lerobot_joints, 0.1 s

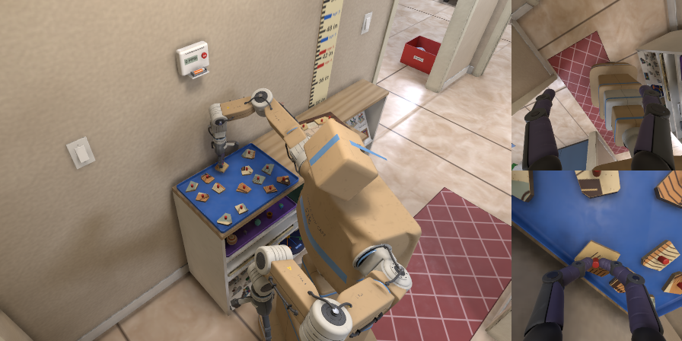R joints -30 105 10 78 -70 16 19, 288 -656 49, -1 0 -100, 38 93 0, 6, tips 0 -13 145, 0 10 146. L joints 119 25 -98 112 -83 22 -93, 370 163 181, 1 0 -100, 0 -100 0, 126, tips 0 75 146, 0 -74 147. Torso joints 416. Base. Camera 548 621 1286, -23 -67 -70, -95 31 1
{"right_j1.pos": -29.8, "right_j2.pos": 105.1, "right_j3.pos": 10.0, "right_j4.pos": 78.3, "right_j5.pos": -69.5, "right_j6.pos": 16.3, "right_j7.pos": 19.2, "right_grip.pos": 5, "right_thumb_x.pos": 0.0, "right_thumb_y.pos": -13.4, "right_thumb_z.pos": 145.2, "right_index_x.pos": 0.0, "right_index_y.pos": 9.6, "right_index_z.pos": 145.8, "left_j1.pos": 118.6, "left_j2.pos": 25.2, "left_j3.pos": -97.6, "left_j4.pos": 111.9, "left_j5.pos": -83.3, "left_j6.pos": 22.0, "left_j7.pos": -93.5, "left_grip.pos": 100, "left_thumb_x.pos": 0.0, "left_thumb_y.pos": 74.5, "left_thumb_z.pos": 146.0, "left_index_x.pos": 0.0, "left_index_y.pos": -74.0, "left_index_z.pos": 146.6, "t1.pos": 415.8, "forward.pos": 0.0, "left.pos": 0.0, "turn_left.pos": 0.0}

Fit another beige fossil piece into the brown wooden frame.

{"right_j1.pos": -28.0, "right_j2.pos": 105.1, "right_j3.pos": 9.6, "right_j4.pos": 78.4, "right_j5.pos": -71.0, "right_j6.pos": 16.3, "right_j7.pos": 18.9, "right_grip.pos": 0, "right_thumb_x.pos": 0.0, "right_thumb_y.pos": -4.4, "right_thumb_z.pos": 141.1, "right_index_x.pos": 0.0, "right_index_y.pos": -5.1, "right_index_z.pos": 138.9, "left_j1.pos": 118.6, "left_j2.pos": 25.2, "left_j3.pos": -97.6, "left_j4.pos": 111.9, "left_j5.pos": -83.3, "left_j6.pos": 22.0, "left_j7.pos": -93.5, "left_grip.pos": 100, "left_thumb_x.pos": 0.0, "left_thumb_y.pos": 74.5, "left_thumb_z.pos": 146.0, "left_index_x.pos": 0.0, "left_index_y.pos": -74.0, "left_index_z.pos": 146.6, "t1.pos": 415.8, "forward.pos": 0.0, "left.pos": 0.0, "turn_left.pos": 0.0}
